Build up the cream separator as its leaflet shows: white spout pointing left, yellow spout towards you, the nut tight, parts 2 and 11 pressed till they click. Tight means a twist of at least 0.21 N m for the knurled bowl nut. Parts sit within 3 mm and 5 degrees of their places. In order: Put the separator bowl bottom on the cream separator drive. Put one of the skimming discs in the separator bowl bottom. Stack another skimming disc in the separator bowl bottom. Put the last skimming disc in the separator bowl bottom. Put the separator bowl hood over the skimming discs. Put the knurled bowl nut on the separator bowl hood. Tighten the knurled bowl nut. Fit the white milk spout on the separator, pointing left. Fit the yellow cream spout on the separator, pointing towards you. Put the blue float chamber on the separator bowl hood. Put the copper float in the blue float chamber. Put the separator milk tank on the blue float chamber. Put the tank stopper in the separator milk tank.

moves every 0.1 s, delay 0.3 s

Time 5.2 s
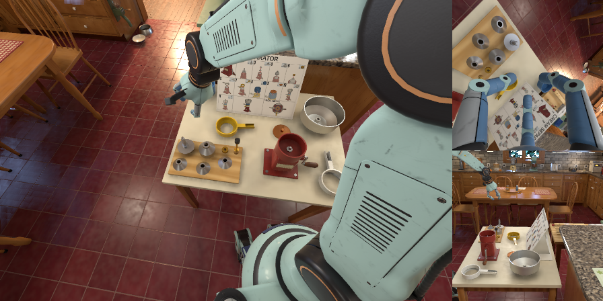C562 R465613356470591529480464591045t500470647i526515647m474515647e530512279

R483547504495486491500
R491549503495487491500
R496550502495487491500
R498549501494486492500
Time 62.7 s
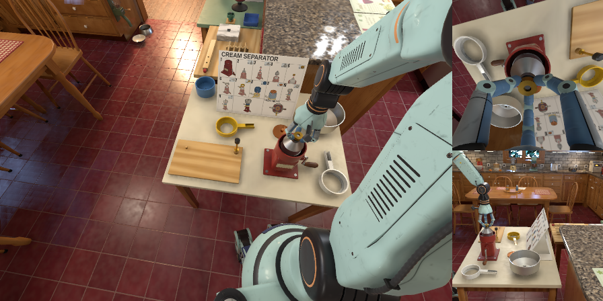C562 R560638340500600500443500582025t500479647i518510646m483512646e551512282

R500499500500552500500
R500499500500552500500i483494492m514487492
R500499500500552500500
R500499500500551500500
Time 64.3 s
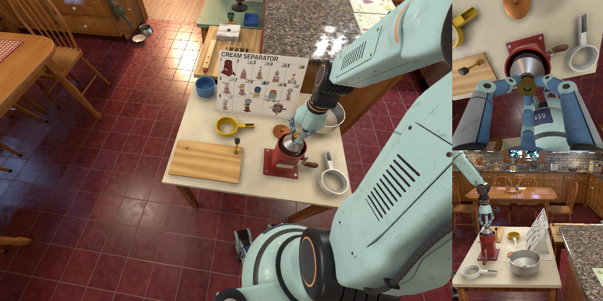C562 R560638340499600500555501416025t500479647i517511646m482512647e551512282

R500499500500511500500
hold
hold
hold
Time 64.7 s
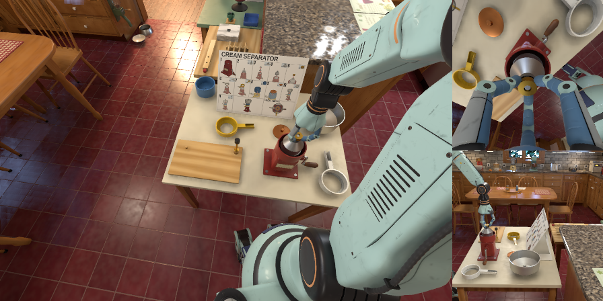C562 R560638340500600500502500400025t500480647i517510646m483512646e551512282

hold
R499498500
hold
R500498500
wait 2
R499497500500497500500t500506497i492497496m508494496
R499497501500491500500t500499500i499500500m501500500
R499497501500474500500t500498500i502501500m498501500
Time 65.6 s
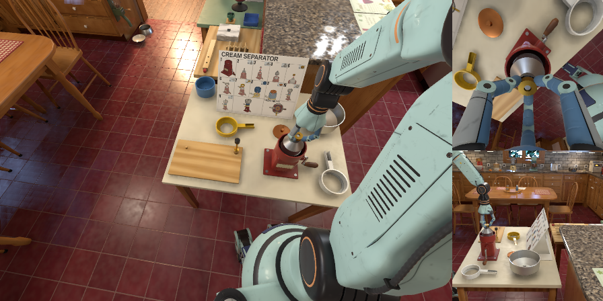C562 R560638340500600500501500400025t500479647i517510646m483512646e551512282

R499498500500458500500t500496500i503501500m497502500
R500499500500451500500t500494500i505501499m495503499
R500500500500450500500i505501500m495502500
R500500500500449500500m497500500
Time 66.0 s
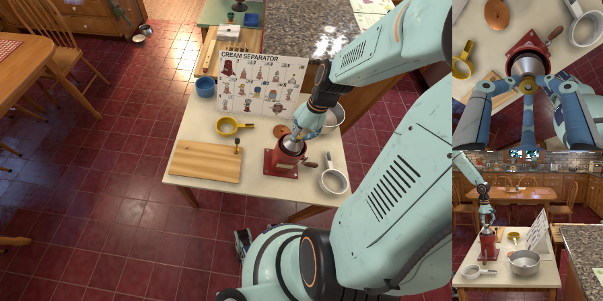C562 R560637341500600500530500404030t500478647i520513647m481513647e551512282

R500500499500449500500i501501500
R500500500500450500500
R500500500500449500500
R500500500500450500500
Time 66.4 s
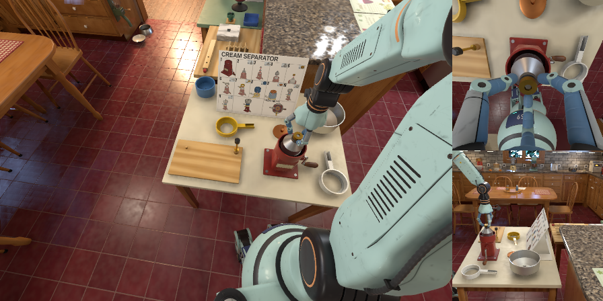C562 R560637341500600500588500452040t500472647i524514647m476515647e551512282

R500500500500450500500
R500500500500450500500
R500500500500450500500
R500500500500450500500
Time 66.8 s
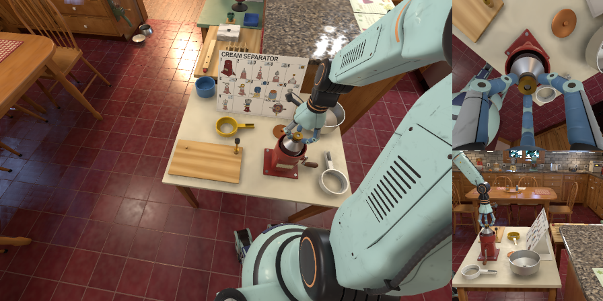C562 R560637341500600500596500527040t500472647i524514646m476514647e550512282

R500500500500449500500
R500500500500450500500
R500500500500449500500
R500500500500450500500
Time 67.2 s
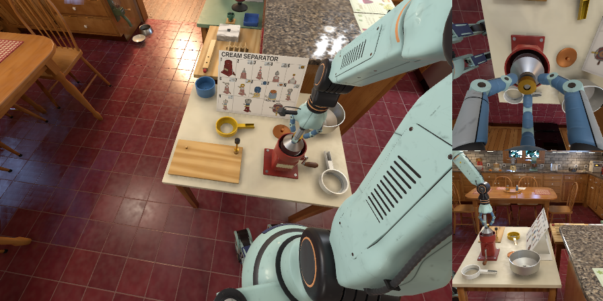C562 R560637341500600500550500587040t500472647i524514646m476514647e550512281

R500500500500450500500
R500500500500449500500
R500500500500449500500
R501500500500450500500
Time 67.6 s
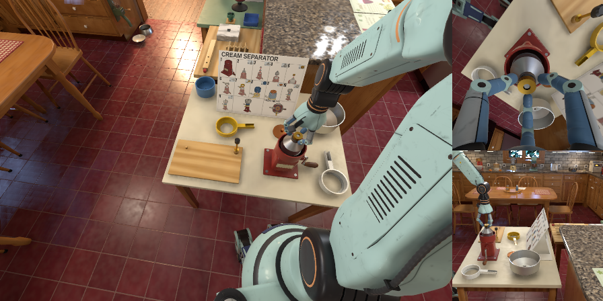C562 R560637341500600500485500599040t500472647i524514646m476514647e551512281

R501500500500450500500
R500500500500450500500
R500500500500450500500
R500500500500449500500
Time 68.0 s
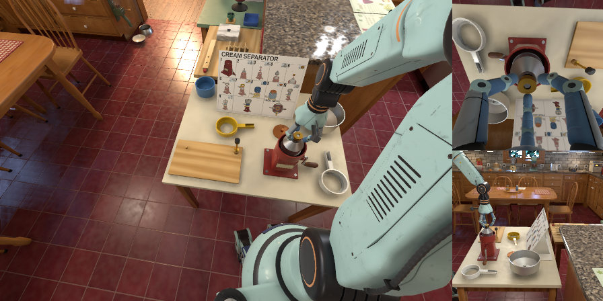C562 R560637341499600500419499559040t500472647i524514646m476514647e551512282

R500500500501449500500
R500500500501449500500
R500500500500450499500
R500500500500449499500
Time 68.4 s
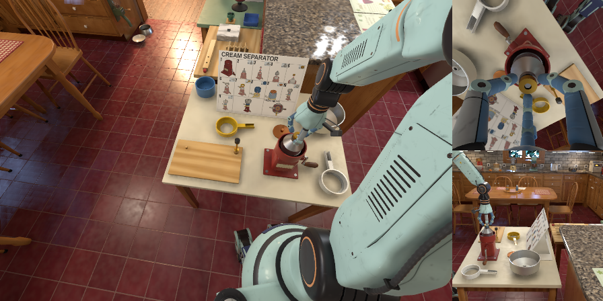C562 R560637341499600500403499476040t500472647i524514646m476514647e551512282

R499500500500453500500
R500500500500471500500
R500500500
hold
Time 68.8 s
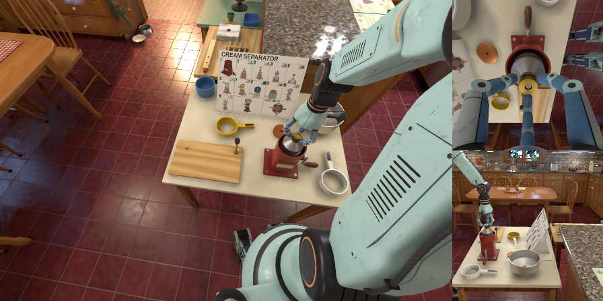C562 R560637341500600500446500416040t500472647i524514646m476514647e551512282

hold
hold
hold
R500501500
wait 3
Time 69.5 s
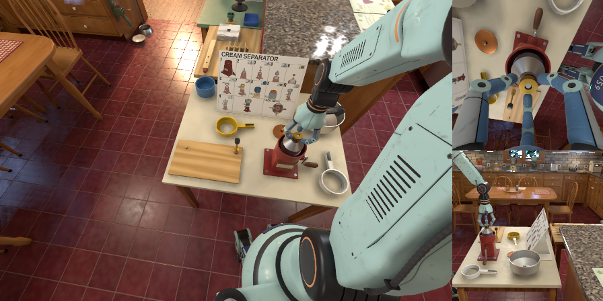C562 R560637341500600500461500408040t500472647i524514646m476514647e550512282

R500501500500503500500t500505500i496497500m504497500
R500502500500505500500
R500501500500506500500t500505500m504497500
R500500500500507500500t500505500i496498500m504497500
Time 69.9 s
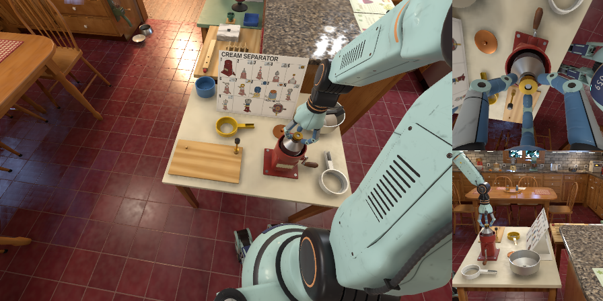C562 R560637341500600500460500408039t500472647i524514646m476514647e551512282

R500500500500507500500t500505500i496498500m504498500
R500500500500510500500t500500499i500501500m502499500
R500500500500527500500t500506497i493496496m507496496
R500500500500544500500t500512494i485492492m514491492
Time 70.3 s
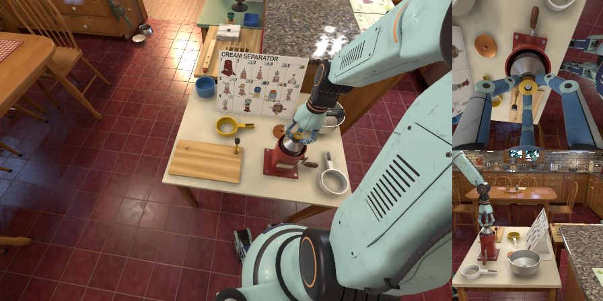C562 R560638341500600500452500413029t500478647i520512647m481511647e551512282

R500500500500552500500t500516493i480489490m518487489
R500500500500552500500
R500499500500553500500i482491491
R500499500500553500500
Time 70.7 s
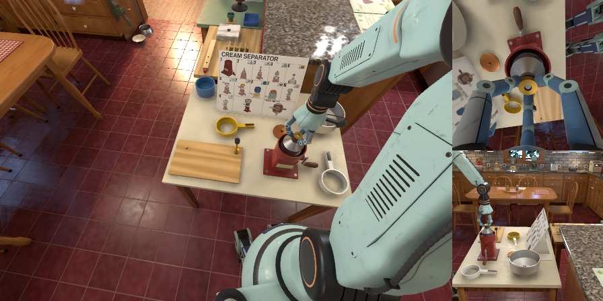C562 R560638341500600500416500446026t500479646i519510646m483511646e551512282

R500499500500554500500
R500499500500552500500
R500499500500553500500
R499499501500553500500
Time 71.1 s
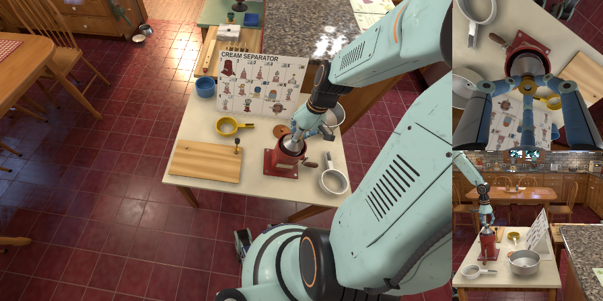C562 R560638340500600500403500524025t500479646i518510646m483511646e551512282

R499499501500553501500
R500499500500553501500
R500499500500553500500
R499499500500553500500m517487490
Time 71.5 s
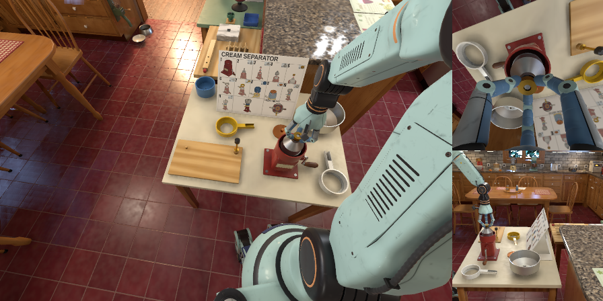C562 R560638341500600500450500587025t500479646i518510646m482510646e550512282

R499499501500554500500
R500499501500554500500
R500499500500553500500
R499499500500553500500
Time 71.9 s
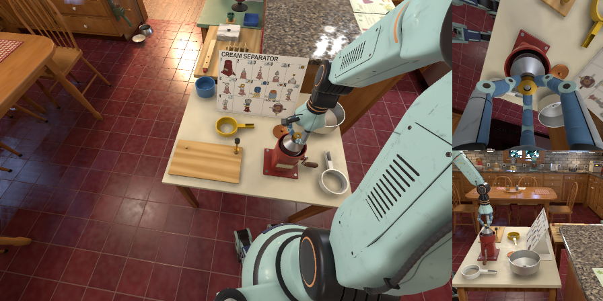C562 R560638340499600500529500596025t500479646i517510646m482510646e551512282

R499499501500553500500
R500499501500553500500
R500499500500554500500
R499499500500552500500
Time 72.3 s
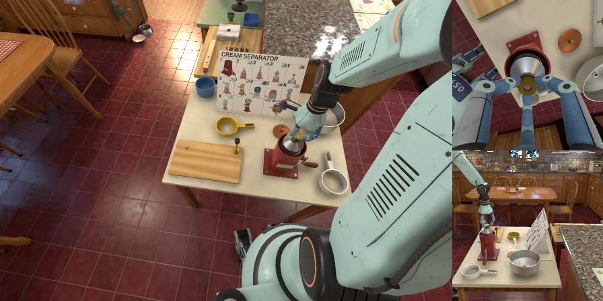C562 R560638340499600500589501545025t500479646i517511646m481510646e551512282

R499499501500553500500
R499499501500554500500
R500499501500553499500
R500499501500553499500
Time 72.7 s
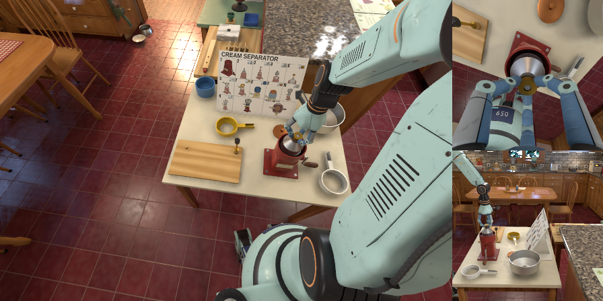C562 R560638340499600500594501466025t500479646i517511646m482510646e551512282

R499499501500553500500i485489491m517486489
R500498501500549500500
R500498501500531500500
hold
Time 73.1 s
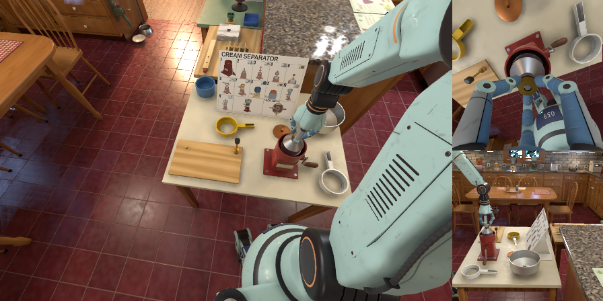C562 R560638340500600500540500408025t500480646i517511646m482511646e551512283

hold
hold
R500498500500497500500t500508497i491495496m509492495
R500498500500491500500t500499500i499500500m501500500
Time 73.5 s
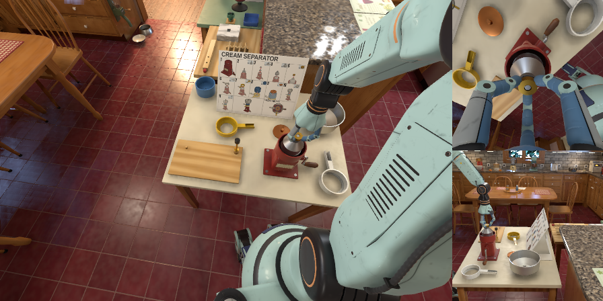C562 R560638340499600500503500400025t500480646i518510646m482510646e551512282

R500498500500473500500t500498500i502501500m498501500
R500498500501455500500t500496500i504501500m497502500
R500499500501447500500t500495500i506502500m495503500
R500500500500445500500i506502500m496503500
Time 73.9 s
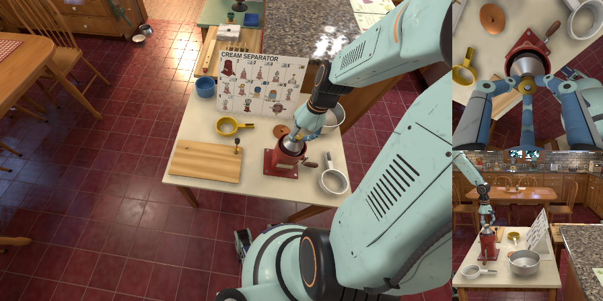C562 R560638340499600500515500401028t500478647i518512647m480511647e551512282

R500500500500445500500i503501500
R500500500500447500500
R500500499500447500500
R500500500500446500500
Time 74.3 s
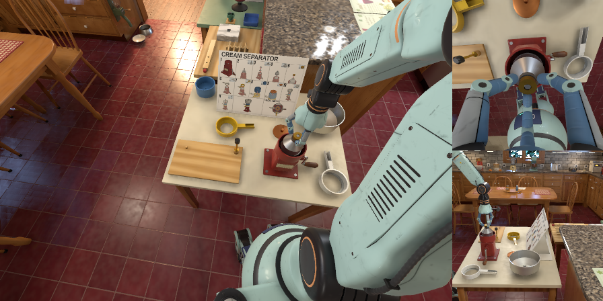C562 R560637340499600500582501442039t500473647i524514646m476514647e551512282

R500500500500447500500
R500500500500446500500
R500500500500446500500
R500500500500445500500
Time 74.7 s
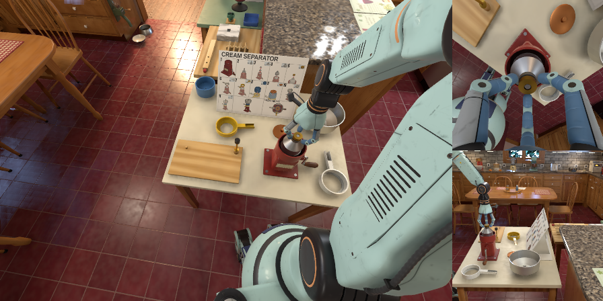C562 R560637340500600500598500520040t500473647i525514646m476514647e551512282

R500500500500445500500
R500500500500445500500
R500500500500447500500
R500500500500447500500
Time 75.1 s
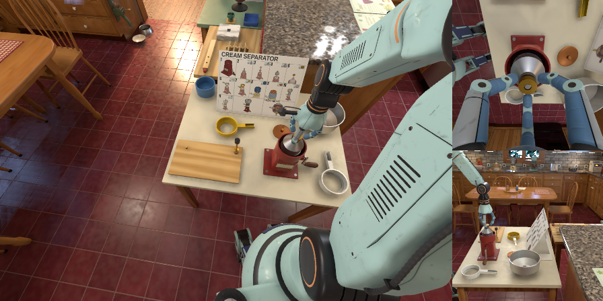C562 R560637340500600500551500586040t500472647i525514646m476514647e551512282

R500500500500446500500
R500500500500446500500
R500500500500446500500
R500500500500447500500
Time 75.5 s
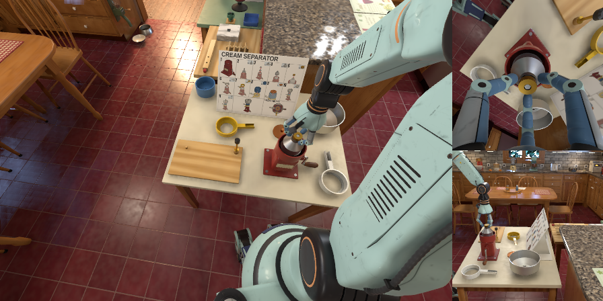C562 R560637340500600500481500598040t500472647i525514646m476514647e551512282

R500500500500446500500
R500500500500446500500
R500500500500446500500
R500500500500446500500
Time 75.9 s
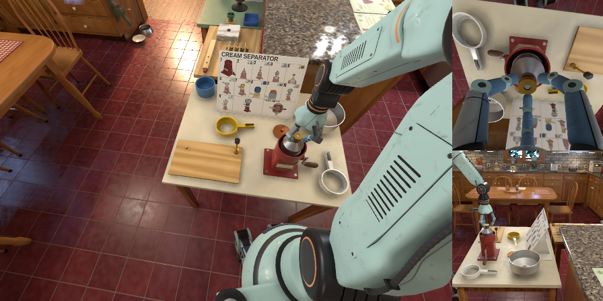C562 R560637340499600500410499544040t500472647i525514646m476514647e551512282

R500500500500445500500
R500500500501446500500
R500500500501446500500
R500500500500450500500
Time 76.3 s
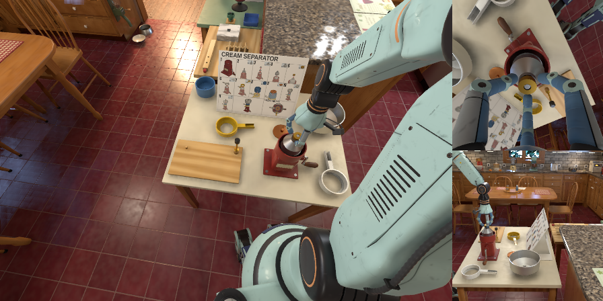C562 R560637340499600500407499463040t500472647i525514646m476514647e551512282

R500500500500469500500
R500500500500489500500
hold
hold
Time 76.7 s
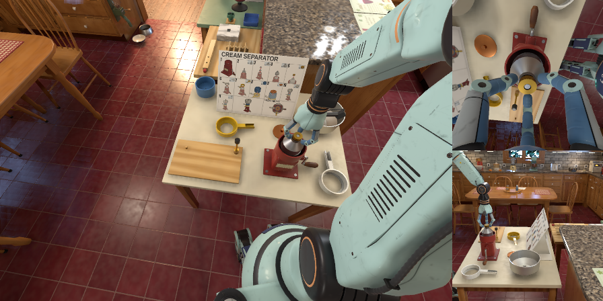C562 R560637340499600500452500412040t500472647i525514646m476514647e551512282

R500500500500503500500t500505500i496498500m505497500
R500501500500506500500
R500501500500507500500t500505500i496498500m505497500
R500500500500507500500t500505500i496498500m505497500
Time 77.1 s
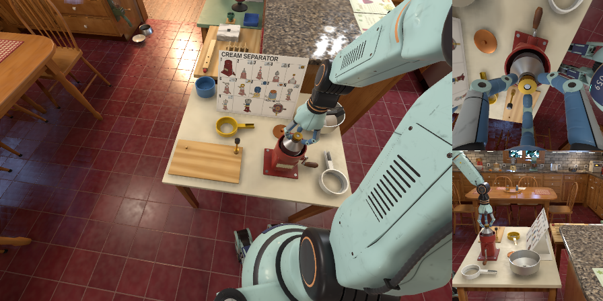C562 R560637340499600500461500408040t500473647i525514646m476514647e551512282

R500500500500507500500t500500499i496498500m505497500
R500500500500510500500t500500499i496498500m501499499
R500500500500526500500t500505499i497498499m504497498
R501500500500544500500t500512496i490495495m511492494
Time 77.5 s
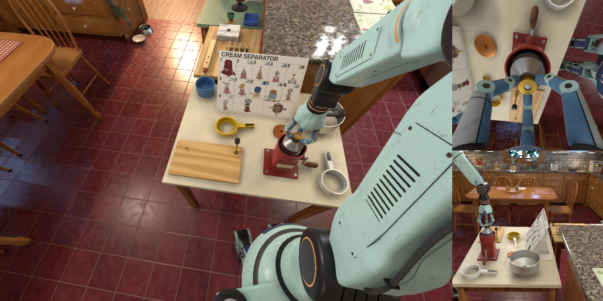C562 R560638340499600500451500413029t500478647i520511647m481511647e551512282

R500500500500552500500t500516494i483492491m518488490
R500500500500553500500t500516492i481490489m520486488
R500500500500554500500t500516493i482491490
R500500500499553500500
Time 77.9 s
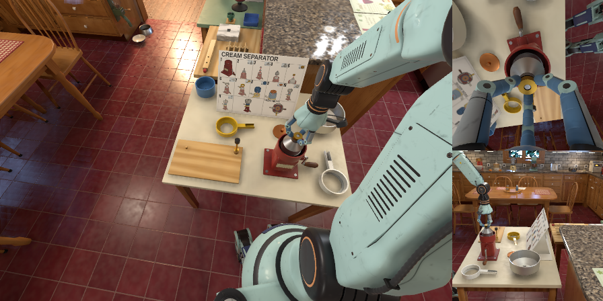C562 R560638340499600500422499438027t500479647i519510647m482512647e551512282

R500499500499553500500m518485488
R500499500500554500500
R500499500500553500500
R500499500500553500500
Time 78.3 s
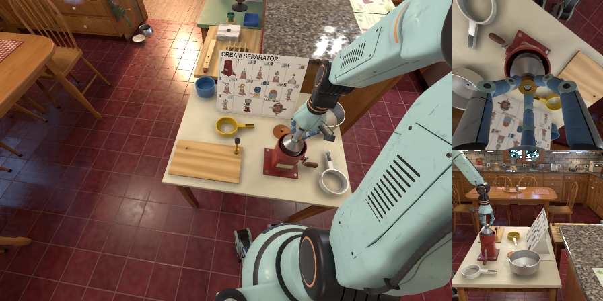C562 R560638340499600500401499514025t500480646i518510646m483512647e551512282

R500499500500553500500
R500499500500553500500
R500499500500554501500m518484489
R500499500500553501500
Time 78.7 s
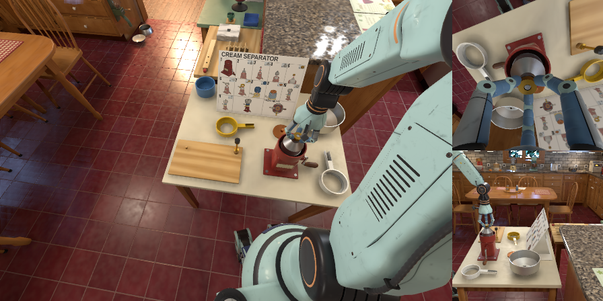C562 R560638340500600500450500587025t500480646i518510646m483512646e551512282

R500499500500553500500
R500499500500554500500
R500499500500553500500
R500499500500553500500
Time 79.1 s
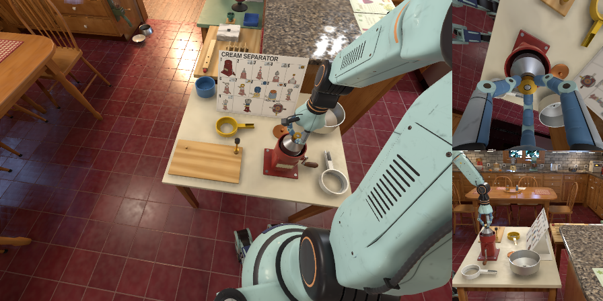C562 R560638340499600500530500595025t500479647i518510646m483511647e551512282

R500499500500553500500
R500499500500554500500
R500499500500553500500
R500499500500554500500
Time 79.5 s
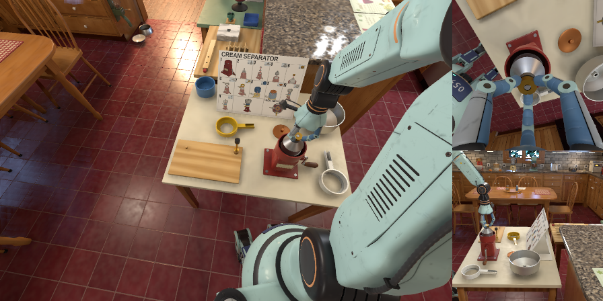C562 R560638340499600500585501553025t500479647i518510646m482511647e551512282

R500499500500554500500
R500499500500553500500i482492491m518484489
R500499500500554499500
R499499500500553499500
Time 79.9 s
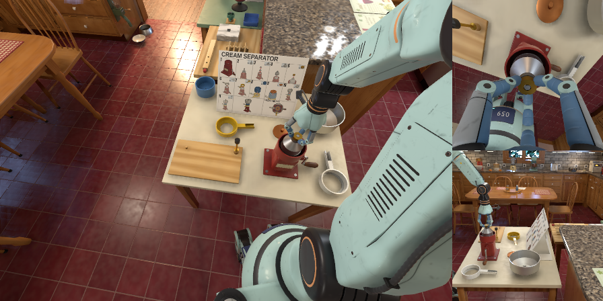C562 R560638340499600500597501474025t500479647i517510646m482511647e551512282

R499499500500552500500
R500499500500550500500
R500499500500531500500
R499498500500510500500
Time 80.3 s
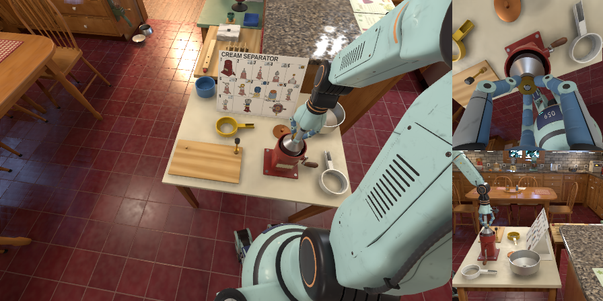C562 R560638340500600500538500408025t500480647i517511646m482511647e551512282

hold
Ri483490491m519484488
Rt500512495i487493493m515488492
R499498500500497500500t500504499i495498498m505496498
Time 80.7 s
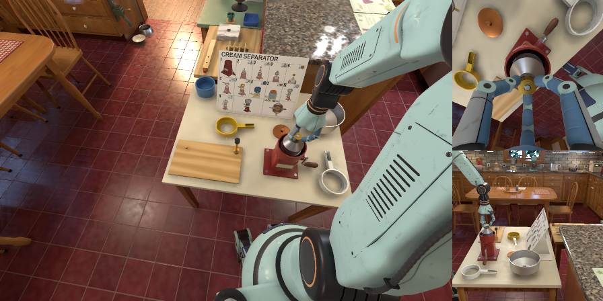C562 R560638340499600500501500400025t500480647i517511646m482511647e551512282

R499497500500491500500t500499500i501501500m499501500
R499498499500474500500t500497500i503502500m497502500
R499499499500457500500t500495499i504502499m496502499
R500499500500450500500t500494499i506502499m495503499
R500500500500449500500t500496500i506502500m496502500
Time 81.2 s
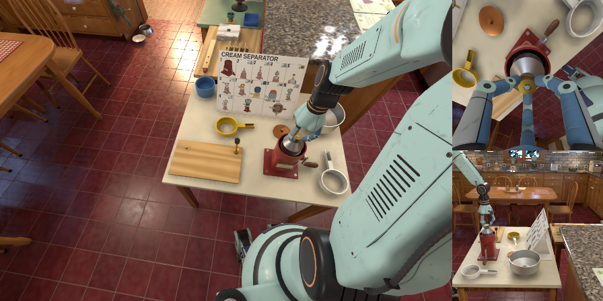C562 R560638340499600500507500400028t500478647i518512647m481511648e551512282

R500500500500449500500i503501501m498501500
R500500500500450500500
R500500500500449500500
R500500500500449500500
